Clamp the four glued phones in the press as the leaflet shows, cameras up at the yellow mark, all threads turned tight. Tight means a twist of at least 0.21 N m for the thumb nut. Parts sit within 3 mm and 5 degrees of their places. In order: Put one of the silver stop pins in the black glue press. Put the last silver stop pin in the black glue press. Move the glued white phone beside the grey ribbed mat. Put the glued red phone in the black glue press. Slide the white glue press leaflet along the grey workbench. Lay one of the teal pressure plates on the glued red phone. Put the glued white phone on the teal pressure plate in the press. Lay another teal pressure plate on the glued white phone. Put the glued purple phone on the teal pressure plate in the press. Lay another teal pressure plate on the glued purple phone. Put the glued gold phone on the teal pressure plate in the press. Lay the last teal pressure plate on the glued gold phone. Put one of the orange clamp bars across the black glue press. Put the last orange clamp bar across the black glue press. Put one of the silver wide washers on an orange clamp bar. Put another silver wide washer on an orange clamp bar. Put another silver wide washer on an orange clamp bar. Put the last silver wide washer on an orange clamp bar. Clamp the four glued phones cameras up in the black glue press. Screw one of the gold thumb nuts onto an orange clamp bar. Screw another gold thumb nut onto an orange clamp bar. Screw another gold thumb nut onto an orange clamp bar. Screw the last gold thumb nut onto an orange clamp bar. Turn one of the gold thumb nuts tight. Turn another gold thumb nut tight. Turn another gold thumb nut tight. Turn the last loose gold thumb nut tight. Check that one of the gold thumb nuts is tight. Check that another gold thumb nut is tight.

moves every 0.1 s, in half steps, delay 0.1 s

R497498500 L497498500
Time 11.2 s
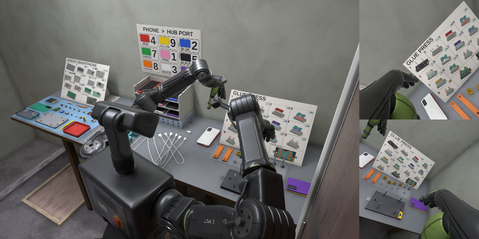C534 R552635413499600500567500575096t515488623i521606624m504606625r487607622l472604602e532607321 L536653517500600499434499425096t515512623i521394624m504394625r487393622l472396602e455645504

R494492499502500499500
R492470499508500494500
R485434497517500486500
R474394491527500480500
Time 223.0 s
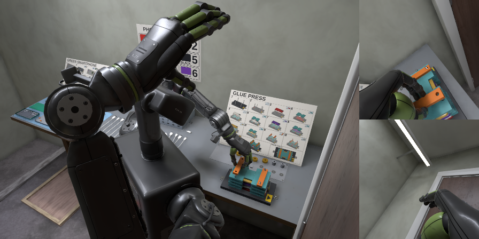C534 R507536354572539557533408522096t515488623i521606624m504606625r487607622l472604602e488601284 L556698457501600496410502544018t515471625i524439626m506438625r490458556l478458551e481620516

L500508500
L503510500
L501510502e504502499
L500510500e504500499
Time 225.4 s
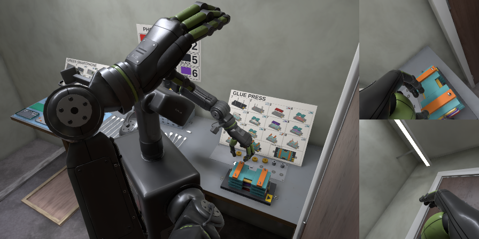C534 R506536353572539558533408522096t515488623i521606624m504606625r487607622l472604602e488601284 L557690465500600500416500555033t515477624i524429626m506430625r490460562l478461557e476626519

L515538605500548500500r500500502e496588514
L515550599500548500500r500500502
L512568571500536500500r500500502
L508580538502522499500r500500502
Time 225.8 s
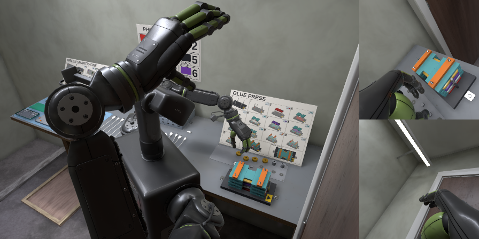C534 R507536354572539557533408522096t515488623i521606624m504606625r487607622l472604602e488601284 L560699486499600499439500579032t515477624i524430626m506430625r490460565l478461559e477642521

L503584516
L501578504
L500560500e509526495
L500540500e507510496
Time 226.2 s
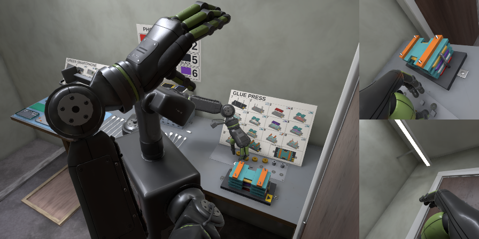C534 R507536354572540557533408522096t515488623i521606624m504606625r487607622l472604602e488601284 L560717489499600500444500583032t515477624i524430626m506430625r490460566l478461559e479651520

L500518500e502504499
hold
hold
hold
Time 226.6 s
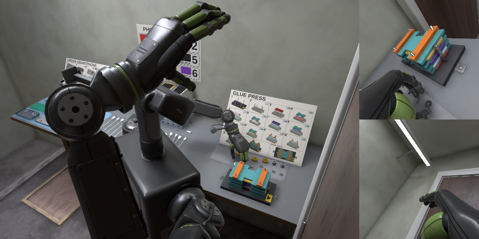C534 R507536354572539557533408522096t515488623i521606624m504606625r487607622l472604602e488601284 L560720489500600500444500583032t515477624i524430626m506430625r490460566l478461559e479651520

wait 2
Lt500502501i499496501m500502499
Lt500512502i498486502m499514490
Lt500524501i495476501m499524473
Lt501530498i494473498m500522461
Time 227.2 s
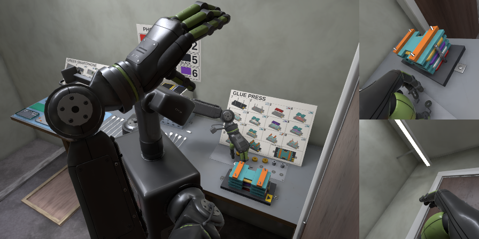C534 R507536354572539557533408522096t515488623i521606624m504606625r487607622l472604602e488601284 L560720489500600500444500583042t515488626i522416628m505444614r490460566l478461559e479651520

Lt500525497i494478496m501513465
Lm501504479
Li498495498m501502491
Lm500500495
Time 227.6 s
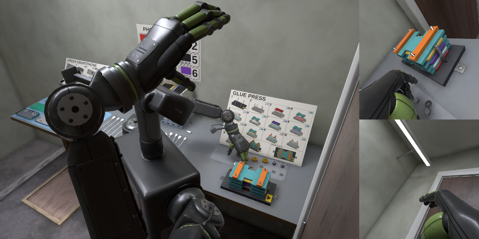C534 R507536354572539557533408522096t515488623i521606624m504606625r487607622l472604602e488601284 L560720489500600500444500583071t515512623i516395624m506457578r490460566l478461559e479651520

Lt500497501i499503501m500499496
L500500500t500485502i499515502
L500502500t500484501i499518498
L499502498i500513497
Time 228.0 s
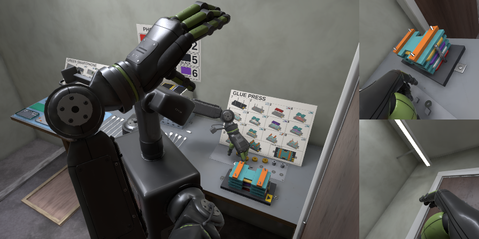C534 R507536354572539557533408522096t515488623i521606624m504606625r487607622l472604602e488601284 L560720489500600500444500583053t515500625i515408626m506456575r490460566l478461559e479651520

L499502498t500493495i500510486
L500502500t501491489i501511484
L500502500t501489483i501510487
L499502498t501491486i502510495
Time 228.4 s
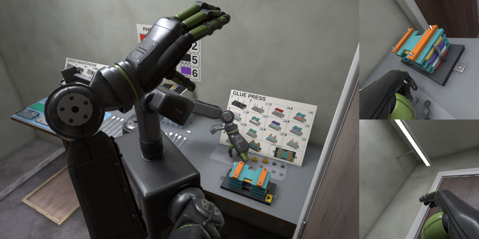C534 R507536354572539557533408522096t515488623i521606624m504606625r487607622l472604602e488601284 L560721489500600500444500583033t516488615i516423609m506456575r490460566l478461559e479652520

L497502500t501490491i501509499
L498502501t501490497i501505500
L500502500t500498499i500502499
Lt500499500i501504499m500500498r500500498l501499499
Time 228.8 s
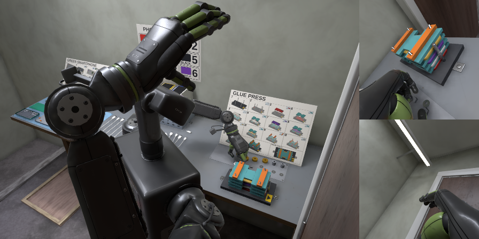C534 R507536354572539557533408522096t515488623i521606624m504606625r487607622l472604602e488601284 L560722489500600500444500583019t517477606i517430608m506456574r490460566l478461559e479652520

L500502500t500499500i500501500m500500499r500499500l501500500
Lm500500501r500500501
L497502500t500499500i500501500m500500501r500500501
L497502500t500498499i500503499m500500499r500500499l500500499
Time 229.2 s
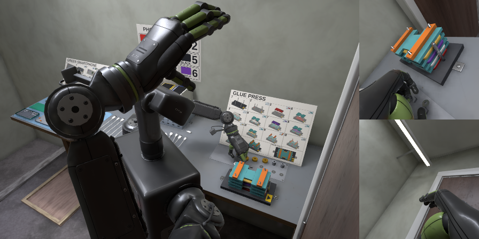C534 R507536354572539557533408522096t515488623i521606624m504606625r487607622l472604602e488601284 L560722489500600500444500583017t517476606i517432608m506456574r490460566l479461559e479652520

Lt500499500i500501500m500500499r499500500l500500501
L500502500t501498500i500499500m500500501r499500500
Lm500500501r500500501l500500501
Lt500499500
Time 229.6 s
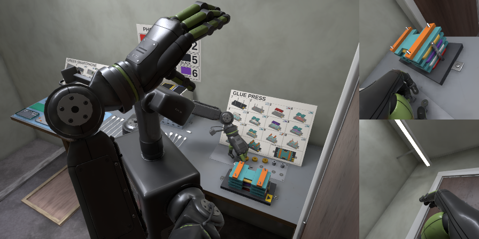C534 R507536354572539557533408522096t515488623i521606624m504606625r487607622l472604602e488601284 L559723489500600500444500583015t517474606i517432607m506456574r490460566l479461560e479653520

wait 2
L500506500
L500518500
L502520496
L505512493
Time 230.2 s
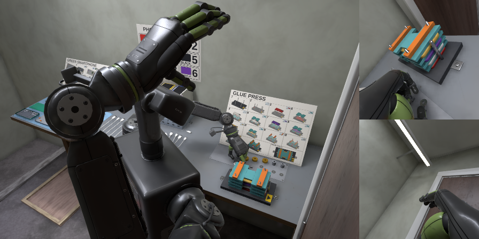C534 R507536354572539557533408522096t515488623i521606624m504606625r487607622l472604602e488601284 L559726489500600500444500583015t517474606i517432607m506456574r490460566l479461560e479654519

L506506492
L507502489
L508500488
L508498488
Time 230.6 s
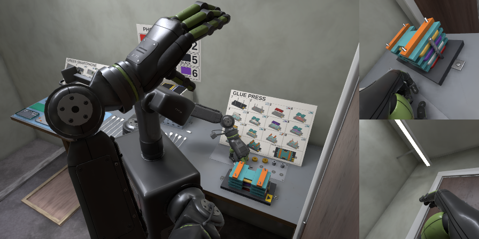C534 R507536354572539557533408522096t515488623i521606624m504606625r487607622l472604602e488601284 L561727487500600500444500583015t517474606i517432607m506456574r490460566l479461560e481655518

L506490492
L503478495
L502472499
L500470500e495480504
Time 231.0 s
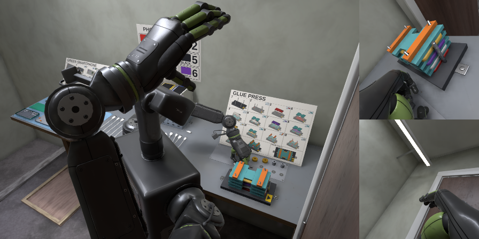C534 R507536354572539557533408522096t515488623i521606624m504606625r487607622l472604602e488601284 L562724485500600500444500583015t517474606i517432607m506456574r490460566l479461560e482653519

L500478500e497484503
Le503494500
hold
hold
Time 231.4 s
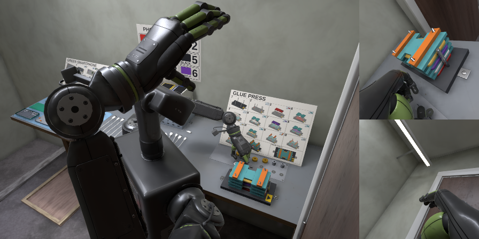C534 R507536354572539557533408522096t515488623i521606624m504606625r487607622l472604602e488601284 L562721485500600500444500583015t517474606i517432607m506456574r490460566l479461560e481651519

L500478500
L500454500
L500430500
L499416498e494460505
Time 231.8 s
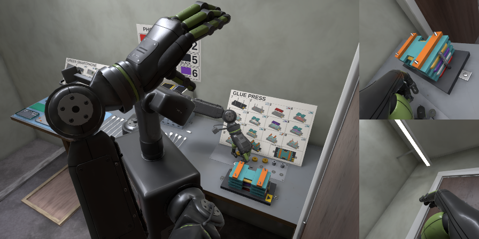C534 R507536354572540557533408522096t515488623i521606624m504606625r487607622l472604602e488601284 L562715485500600500444500583015t517474606i517432607m506456574r490460566l479461560e480648520

L498408501e493454504
L497420503e494464502
L493486511e490496503
L489560517e494528502
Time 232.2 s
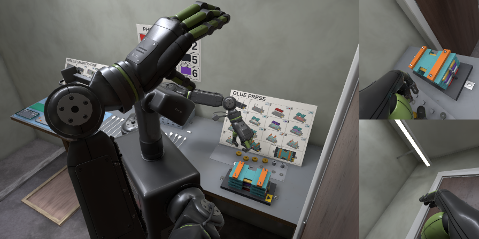C534 R507536354572539557533408522096t515488623i521606624m504606625r487607622l472604602e488601284 L562697485501600501444500583015t517474606i517432607m506456574r490460566l479461560e478641520

L490594519e493542501
L492590515e499542498
L497570505e500532497
L498550501e507524496
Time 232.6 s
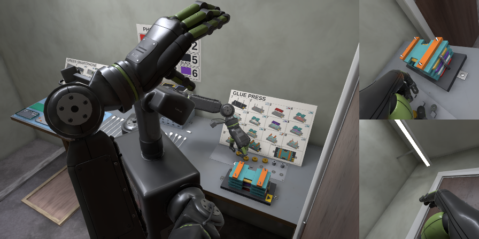C534 R507536354572540557533408522096t515488623i521606624m504606625r487607622l472604602e488601284 L560716489500600500444500583015t517474606i517432607m506456574r490460566l479461560e478650520

L500522500
hold
hold
hold
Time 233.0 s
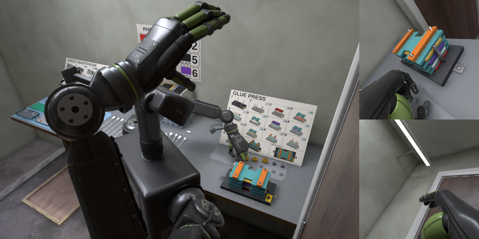C534 R507536354572539557533408522096t515488623i521606624m504606625r487607622l472604602e488601284 L559720489500600500444500583015t517474606i517432607m506456574r490460566l479461560e478651520

L499516498
L500530497
L500530497
L503520497
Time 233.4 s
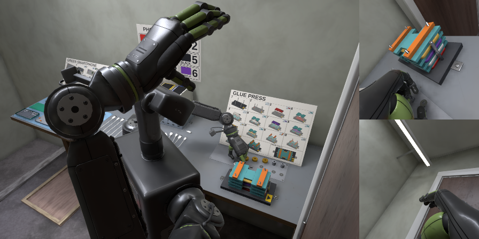C534 R507536354572539557533408522096t515488623i521606624m504606625r487607622l472604602e488601284 L559725488500600500444500583015t517474606i517432607m506456574r490460566l479461560e479654519

L505512493
L508504488
L510498487
L508496488
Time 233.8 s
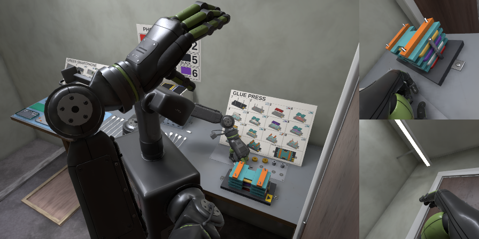C534 R507536354572539557533408522096t515488623i521606624m504606625r487607622l472604602e488601284 L561727486500600500444500583015t517474606i517432607m506456574r490460566l479461560e481655519

L508488491
L505480493
L502472496
L500470500e500480503
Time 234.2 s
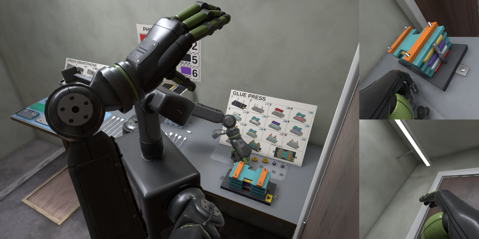C534 R507536354572539557533408522096t515488623i521606624m504606625r487607622l472604602e488601284 L562723485500600500444500583015t517474606i517432607m506456574r490460566l479461560e482653519

L500480500
L500492500
hold
hold
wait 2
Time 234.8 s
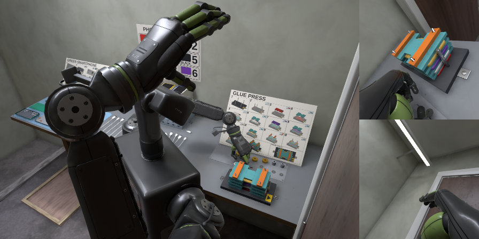C534 R507536354572539557533408522096t515488623i521606624m504606625r487607622l472604602e488601284 L562721485500600500444500583015t517474606i517432607m506456574r490460566l479461560e481651519

L500478500
L500454500
L500430500
L500416500
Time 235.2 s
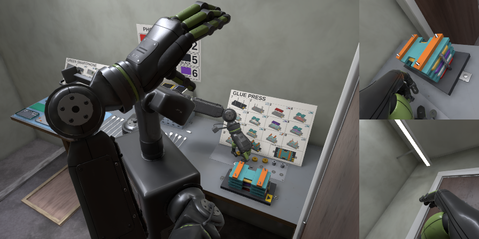C534 R507536354572539557533408522096t515488623i521606624m504606625r487607622l472604602e488601284 L562712485500600500444500583015t517474606i517432607m506456574r490460566l479461560e480648520

Re500500500 L498408501e493456504
L497420503e494460502
L493484511e490492503
L489558517e494526502
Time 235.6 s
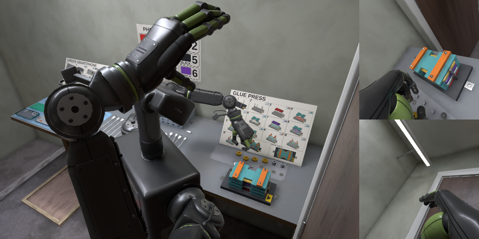C534 R507536354572539557533408522096t515488623i521606624m504606625r487607622l472604602e488601284 L561699486500600501444500583015t517474606i517432607m506456574r490460566l479461560e478641520

L490594519e493542501
L492592515e499544498
L496570508e500532497
L498548501e507522496
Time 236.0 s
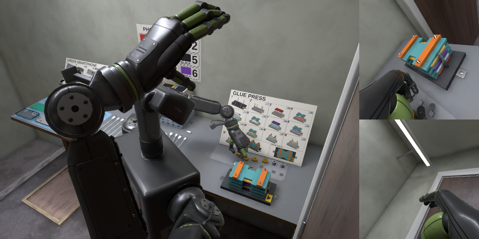C534 R507536354572540557533408522096t515488623i521606624m504606625r487607622l472604602e488601284 L559718489500600500444500583015t517474606i517432607m506456574r490460566l479461560e478650520

L500520497
hold
L500500500
hold
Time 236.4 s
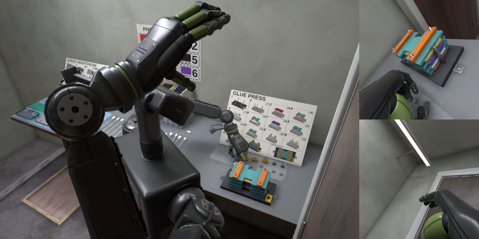C534 R507536354572539557533408522096t515488623i521606624m504606625r487607622l472604602e488601284 L559720489500600500444500583015t517474606i517432607m506456574r490460566l479461560e478651520

L500502500
L500514500
L500528500
L502530499
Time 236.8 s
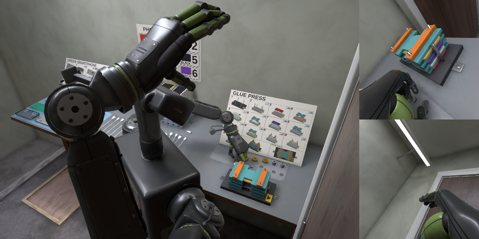C534 R507536354572539557533408522096t515488623i521606624m504606625r487607622l472604602e488601284 L559724489500600500444500583015t517474606i517432607m506456574r490460566l479461560e479653520

L502522496
L505510493
L507502489
L508500488
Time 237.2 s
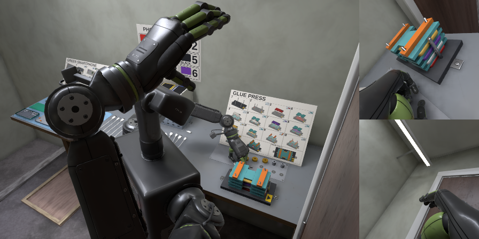C534 R507536354572539557533408522096t515488623i521606624m504606625r487607622l472604602e488601284 L560727487500600500444500583015t517474606i517432607m506456574r490460566l479461560e480654519

L508498488
L507490489
L506478492
L503470497
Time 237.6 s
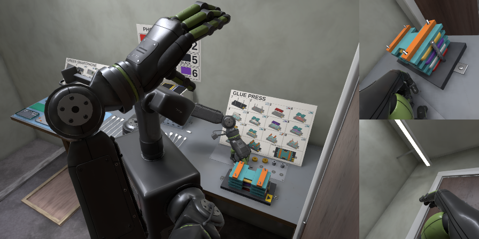C534 R507536354572539557533408522096t515488623i521606624m504606625r487607622l472604602e488601284 L562725485500600500444500583015t517474606i517432607m506456574r490460566l479461560e482654518

L500470500
L499480498e497486503
Le503492500
hold
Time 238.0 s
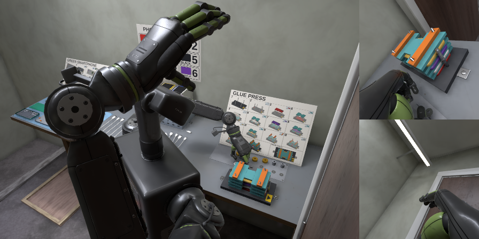C534 R507536354572539557533408522096t515488623i521606624m504606625r487607622l472604602e488601284 L562721485500600500444500583015t517474606i517432607m506456574r490460566l479461560e481651519

hold
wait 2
L498500501
hold
hold
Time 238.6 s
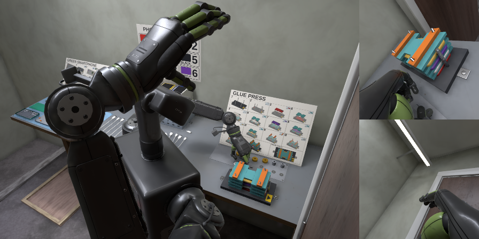C534 R507536354572539557533408522096t515488623i521606624m504606625r487607622l472604602e488601284 L562721485500600500444500583015t517474606i517432607m506456574r490460566l479461560e481651519

hold
L500478500
L500454500
L500430500
L498416501e490458506
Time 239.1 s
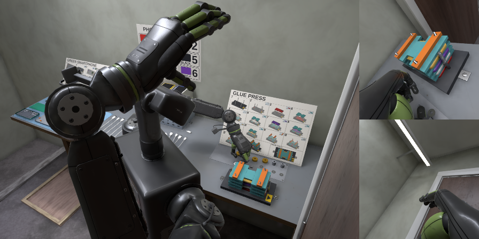C534 R507536354572540557533408522096t515488623i521606624m504606625r487607622l472604602e488601284 L562715485500600500444500583015t517474606i517432607m506456574r490460566l479461560e480648520

L498408501e493454504
L498420501e494466502
L493484511e490496503
L488558520e494526502
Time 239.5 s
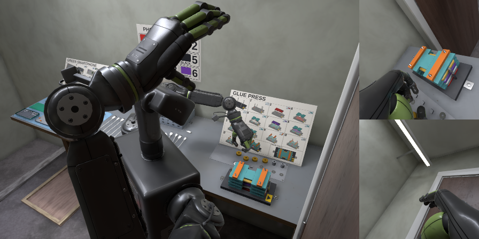C534 R507536354572539557533408522096t515488623i521606624m504606625r487607622l472604602e488601284 L561698485500600500444500583015t517474606i517432607m506456574r490460566l479461560e478641521

L488594520498500501500e496542501
L493592514e503542497
L497570505e505532496
L500546500e505522496
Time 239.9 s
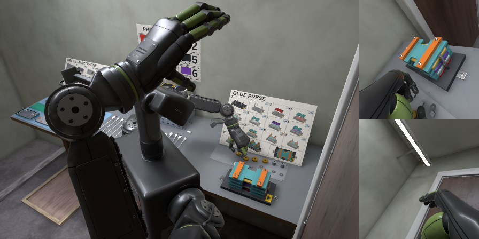C534 R507536354572540557533408522096t515488623i521606624m504606625r487607622l472604602e488601284 L559716489499600500444500583015t517474606i517432607m506456574r490460566l479461560e478649520

L499524498e502512499
hold
hold
L500498500
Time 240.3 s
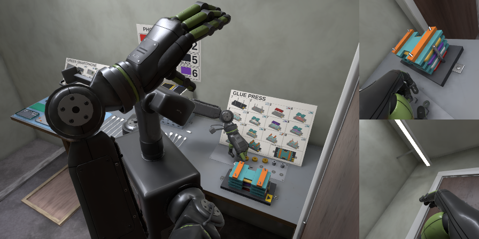C534 R507536354572539557533408522096t515488623i521606624m504606625r487607622l472604602e488601284 L559720489500600500444500583015t517474606i517432607m506456574r490460566l479461560e478651520

L500502500
L500516500
L500528500
L502530499
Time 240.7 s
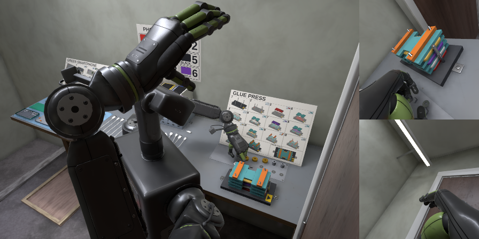C534 R507536354572539557533408522096t515488623i521606624m504606625r487607622l472604602e488601284 L559723489500600500444500583015t517474606i517432607m506456574r490460566l479461560e479653520

L505522496
L506512492
L507502489
L507498486
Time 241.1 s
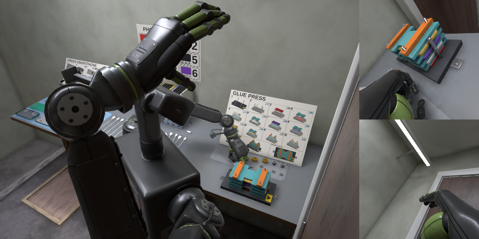C534 R507536354572539557533408522096t515488623i521606624m504606625r487607622l472604602e488601284 L560727488500600500444500583015t517474606i517432607m506456574r490460566l479461560e480655519

L508496488
L508488491
L505480493
L502472496
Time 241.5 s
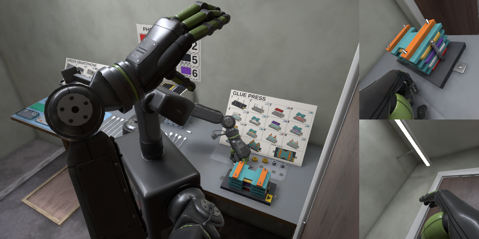C534 R507536354572539557533408522096t515488623i521606624m504606625r487607622l472604602e488601284 L562725485500600500444500583015t517474606i517432607m506456574r490460566l479461560e482654518

L500470500e500480503
L500480500
hold
hold
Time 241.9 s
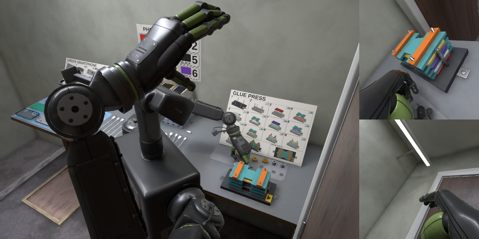C534 R507536354572539557533408522096t515488623i521606624m504606625r487607622l472604602e488601284 L562721485500600500444500583015t517474606i517432607m506456574r490460566l479461560e481651519

hold
L500476500
L500452500
L500428500
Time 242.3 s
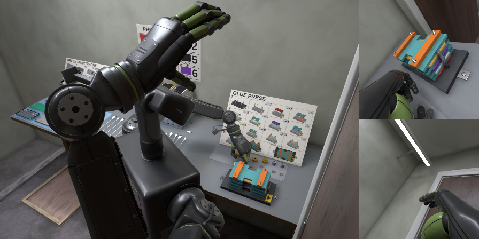C534 R507536354572539557533408522096t515488623i521606624m504606625r487607622l472604602e488601284 L562716485500600500444500583015t517474606i517432607m506456574r490460566l479461560e481649519

L498414501e490458506
L498404501e493454504
L498418501e491460502
L495484509
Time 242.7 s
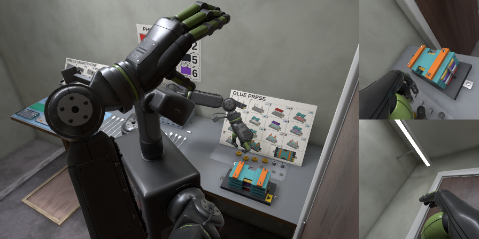C534 R507536354572539557533408522096t515488623i521606624m504606625r487607622l472604602e488601284 L562698485500600500444500583015t517474606i517432607m506456574r490460566l479461560e479640520

L489558517
L490596519
L493594514
L495574507e500532497
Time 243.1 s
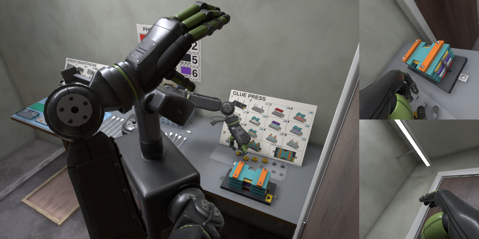C534 R507536354572539557533408522096t515488623i521606624m504606625r487607622l472604602e488601284 L559713488500600500444500583015t517474606i517432607m506456574r490460566l479461560e478648520

L497550503e507518496
L500524500
hold
hold
